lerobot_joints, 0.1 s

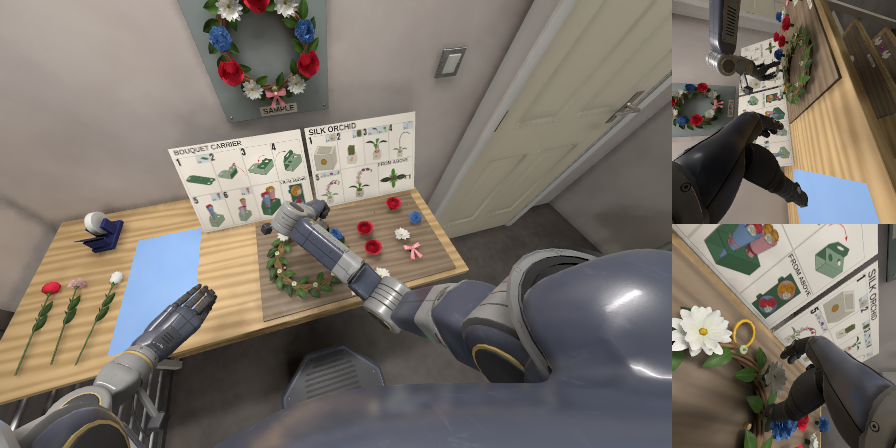R joints -21 29 -16 71 -34 -87 36, 539 -84 81, -7 -41 -91, 98 -17 0, 74, tips 15 2 124, 24 91 126, 7 91 125, -10 40 66, -21 39 60. L joints 13 -31 33 124 70 -72 -123, 324 291 135, 64 24 -73, -44 89 -9, 96, tips 15 12 123, 21 -106 124, 4 -106 125, -13 -107 122, -28 -104 102. Torso joints 708. Base. Head -15 55. Camera 102 -18 709, 55 -15 -82, -26 -97 0
{"right_j1.pos": -20.7, "right_j2.pos": 29.1, "right_j3.pos": -16.3, "right_j4.pos": 71.4, "right_j5.pos": -33.8, "right_j6.pos": -86.5, "right_j7.pos": 35.9, "right_grip.pos": 77, "right_thumb_x.pos": 15.0, "right_thumb_y.pos": 2.0, "right_thumb_z.pos": 124.4, "right_index_x.pos": 24.1, "right_index_y.pos": 90.8, "right_index_z.pos": 125.7, "right_middle_x.pos": 6.5, "right_middle_y.pos": 90.8, "right_middle_z.pos": 125.1, "right_ring_x.pos": -9.6, "right_ring_y.pos": 39.9, "right_ring_z.pos": 65.6, "right_little_x.pos": -21.1, "right_little_y.pos": 39.4, "right_little_z.pos": 59.5, "left_j1.pos": 13.2, "left_j2.pos": -30.5, "left_j3.pos": 32.8, "left_j4.pos": 123.8, "left_j5.pos": 69.8, "left_j6.pos": -72.2, "left_j7.pos": -122.6, "left_grip.pos": 100, "left_thumb_x.pos": 15.1, "left_thumb_y.pos": 12.0, "left_thumb_z.pos": 123.1, "left_index_x.pos": 21.1, "left_index_y.pos": -105.7, "left_index_z.pos": 124.2, "left_middle_x.pos": 4.0, "left_middle_y.pos": -106.2, "left_middle_z.pos": 125.3, "left_ring_x.pos": -12.5, "left_ring_y.pos": -106.9, "left_ring_z.pos": 121.5, "left_little_x.pos": -28.1, "left_little_y.pos": -104.4, "left_little_z.pos": 102.2, "t1.pos": 708.4, "forward.pos": 0.0, "left.pos": 0.0, "turn_left.pos": 0.0, "pan.pos": -15.1, "tilt.pos": 55.0}

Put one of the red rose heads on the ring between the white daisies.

{"right_j1.pos": -17.9, "right_j2.pos": 28.9, "right_j3.pos": -15.7, "right_j4.pos": 76.9, "right_j5.pos": -33.1, "right_j6.pos": -88.6, "right_j7.pos": 29.5, "right_grip.pos": 77, "right_thumb_x.pos": 15.0, "right_thumb_y.pos": 2.1, "right_thumb_z.pos": 124.4, "right_index_x.pos": 24.0, "right_index_y.pos": 91.0, "right_index_z.pos": 125.7, "right_middle_x.pos": 6.4, "right_middle_y.pos": 90.2, "right_middle_z.pos": 125.0, "right_ring_x.pos": -9.6, "right_ring_y.pos": 40.1, "right_ring_z.pos": 64.7, "right_little_x.pos": -21.0, "right_little_y.pos": 39.4, "right_little_z.pos": 59.7, "left_j1.pos": 13.2, "left_j2.pos": -30.6, "left_j3.pos": 32.8, "left_j4.pos": 123.8, "left_j5.pos": 69.7, "left_j6.pos": -72.2, "left_j7.pos": -122.6, "left_grip.pos": 100, "left_thumb_x.pos": 15.1, "left_thumb_y.pos": 12.0, "left_thumb_z.pos": 123.1, "left_index_x.pos": 21.1, "left_index_y.pos": -105.7, "left_index_z.pos": 124.2, "left_middle_x.pos": 4.0, "left_middle_y.pos": -106.2, "left_middle_z.pos": 125.3, "left_ring_x.pos": -12.5, "left_ring_y.pos": -106.9, "left_ring_z.pos": 121.5, "left_little_x.pos": -28.1, "left_little_y.pos": -104.4, "left_little_z.pos": 102.2, "t1.pos": 708.3, "forward.pos": 0.1, "left.pos": 0.1, "turn_left.pos": 0.0, "pan.pos": -15.1, "tilt.pos": 55.0}
